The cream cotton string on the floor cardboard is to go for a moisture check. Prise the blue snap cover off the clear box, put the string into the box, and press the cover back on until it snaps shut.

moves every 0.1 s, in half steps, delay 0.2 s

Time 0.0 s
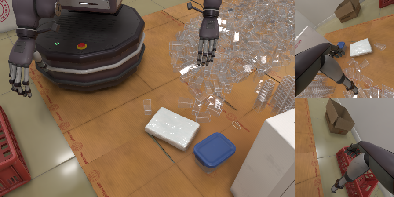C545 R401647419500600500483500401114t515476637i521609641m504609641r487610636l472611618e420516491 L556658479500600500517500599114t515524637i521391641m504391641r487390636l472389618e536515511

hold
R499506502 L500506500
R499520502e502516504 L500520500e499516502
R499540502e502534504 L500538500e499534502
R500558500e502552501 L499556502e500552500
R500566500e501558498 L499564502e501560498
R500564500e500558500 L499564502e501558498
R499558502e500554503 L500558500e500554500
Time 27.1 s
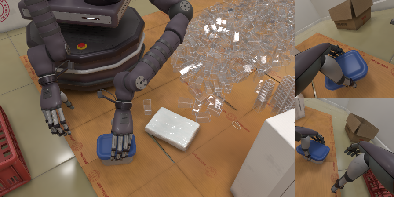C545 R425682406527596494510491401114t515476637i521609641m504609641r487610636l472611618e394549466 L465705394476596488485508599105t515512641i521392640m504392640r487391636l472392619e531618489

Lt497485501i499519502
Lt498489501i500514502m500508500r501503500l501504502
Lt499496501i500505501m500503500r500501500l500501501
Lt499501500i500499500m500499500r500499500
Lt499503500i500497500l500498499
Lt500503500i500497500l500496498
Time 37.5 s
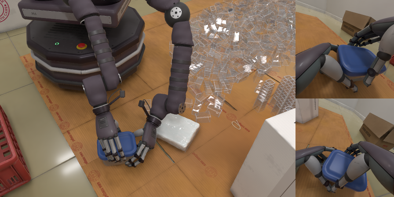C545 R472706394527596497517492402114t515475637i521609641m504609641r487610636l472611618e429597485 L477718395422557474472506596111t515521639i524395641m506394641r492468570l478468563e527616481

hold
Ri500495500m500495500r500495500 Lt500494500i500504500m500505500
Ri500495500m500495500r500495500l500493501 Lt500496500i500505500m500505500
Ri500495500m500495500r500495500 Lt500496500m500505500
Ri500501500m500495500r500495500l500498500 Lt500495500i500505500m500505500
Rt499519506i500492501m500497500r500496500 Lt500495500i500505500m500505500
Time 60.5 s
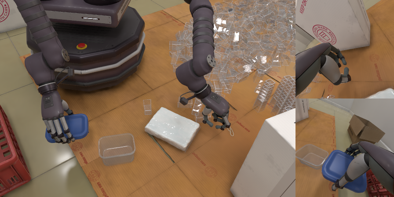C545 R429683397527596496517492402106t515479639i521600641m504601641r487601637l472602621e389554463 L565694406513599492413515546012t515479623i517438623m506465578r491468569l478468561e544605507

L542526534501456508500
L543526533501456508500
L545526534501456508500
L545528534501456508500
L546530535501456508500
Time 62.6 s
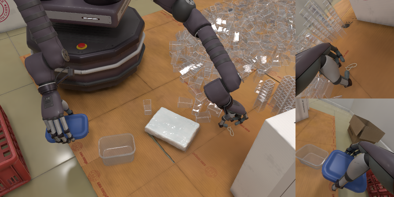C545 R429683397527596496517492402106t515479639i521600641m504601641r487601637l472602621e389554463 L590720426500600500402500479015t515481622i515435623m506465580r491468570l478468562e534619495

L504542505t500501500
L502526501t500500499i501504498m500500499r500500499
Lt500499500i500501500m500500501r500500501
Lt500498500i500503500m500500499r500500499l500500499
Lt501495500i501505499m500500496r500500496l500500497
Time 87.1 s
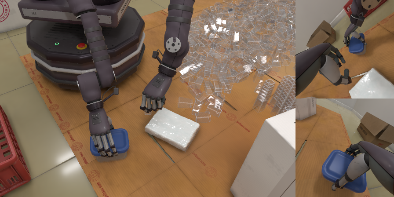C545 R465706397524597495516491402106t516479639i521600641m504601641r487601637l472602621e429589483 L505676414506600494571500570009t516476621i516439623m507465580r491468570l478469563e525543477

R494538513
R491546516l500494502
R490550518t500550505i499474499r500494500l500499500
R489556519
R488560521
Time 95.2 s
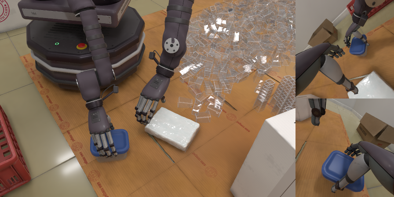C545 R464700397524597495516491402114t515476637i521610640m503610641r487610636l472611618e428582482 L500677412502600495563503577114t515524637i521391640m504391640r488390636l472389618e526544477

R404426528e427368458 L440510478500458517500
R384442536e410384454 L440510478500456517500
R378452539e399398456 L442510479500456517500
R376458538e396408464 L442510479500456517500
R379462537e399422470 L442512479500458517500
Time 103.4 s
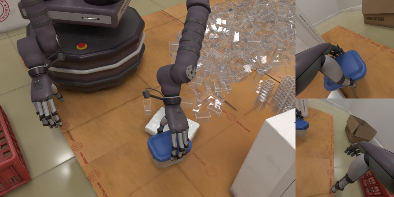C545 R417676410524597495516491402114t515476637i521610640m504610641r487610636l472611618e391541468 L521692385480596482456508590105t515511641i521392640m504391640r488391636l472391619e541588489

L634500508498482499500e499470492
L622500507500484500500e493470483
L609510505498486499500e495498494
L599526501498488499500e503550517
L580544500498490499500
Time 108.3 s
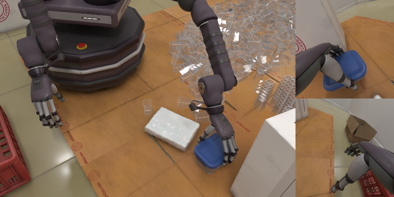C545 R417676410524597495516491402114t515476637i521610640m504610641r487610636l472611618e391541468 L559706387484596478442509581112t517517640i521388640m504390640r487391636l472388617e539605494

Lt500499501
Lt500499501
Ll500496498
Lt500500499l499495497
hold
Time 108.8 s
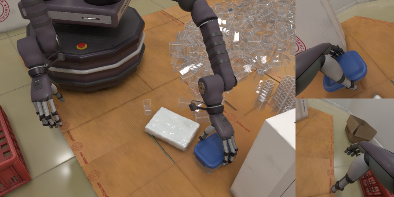C545 R417676410524597495516491402114t515476637i521610640m504610641r487610636l472611618e391541468 L559706387484596478442509581112t516516640i521388640m504390640r487391636l472391619e539605494

Lt500501500l500498499
Lt500500501l500498499
hold
Lt500499500
hold
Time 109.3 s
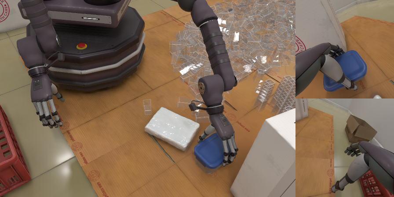C545 R417676410524597495516491402114t515476637i521610640m504610641r487610636l472611618e391541468 L559706387484596478442509581113t516517640i521388640m504390640r487391636l472388618e539605494

hold
Lt500501500
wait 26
L501500498
hold
L502500497
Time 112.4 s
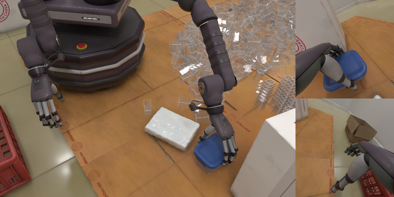C545 R417676410524597495516491402114t515476637i521610640m504610641r487610636l472611618e391541468 L559706387484596478442509581113t516517640i521388640m504390640r487391636l472388618e539605494

L502500497t500499500
L504486501
L505468506
L509438516
L506416526t499504499i500501500
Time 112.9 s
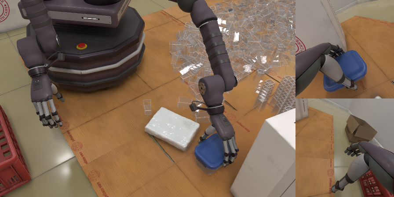C545 R417676410524597495516491402114t515476637i521610640m504610641r487610636l472611618e391541468 L560704387484596478442509581112t516516640i521388640m504390640r487391636l472388618e540604495

L496410537t499505498m500501500r500499500
L484418547t499506498i500502500l500501500
Re502496501 L474428558502500501500e511360505
L466432566t500503499e515392538
L458432573e521418571
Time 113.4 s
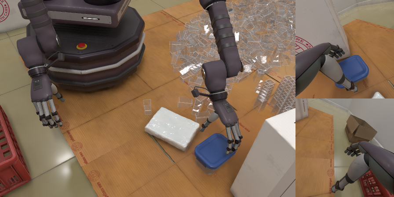C545 R417676410524597495516491402114t515476637i521610640m504610641r487610636l472611618e391541468 L560689393484596478442509581114t515522638i521390640m504390640r487390636l472389618e545579496

L455432571e523440589
L456434567e518448583
L460444557e511454568
L468454549
L479470534
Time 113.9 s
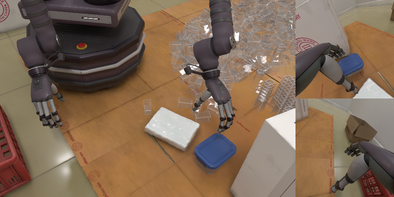C545 R417676410524597495516491402114t515476637i521610640m504610641r487610636l472611618e391541468 L552676406484596478442509581114t516524637i521390640m504390640r487390636l472389618e549567511

hold
L493494507
hold
hold
hold
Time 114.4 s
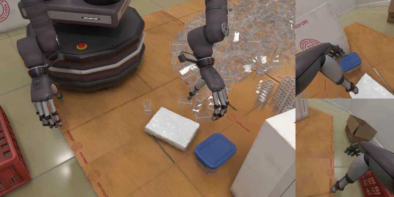C545 R417676410524597495516491402114t515476637i521610640m504610641r487610636l472611618e391541468 L549671412484596478442508581114t516524637i521390640m504390640r487390636l472389618e549564516

hold
hold
hold
hold
hold
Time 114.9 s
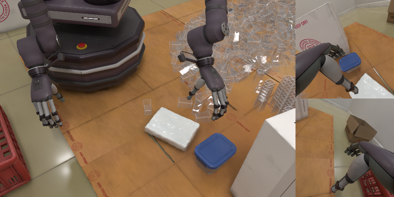C545 R417676410524597495516491402114t515476637i521610640m504610641r487610636l472611618e391541468 L548671412483596478442508581114t516524637i521390640m504390640r487390636l472389618e549564516

hold
hold
hold
hold
hold
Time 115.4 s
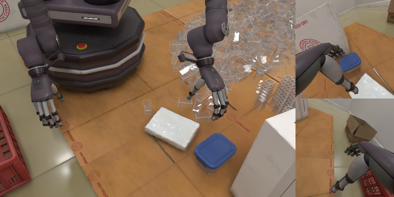C545 R417676410524597495516491402114t515476637i521610640m504610641r487610636l472611618e391541468 L548671412483596479442508581114t516524637i521390640m504390640r487390636l472389618e549564516

done
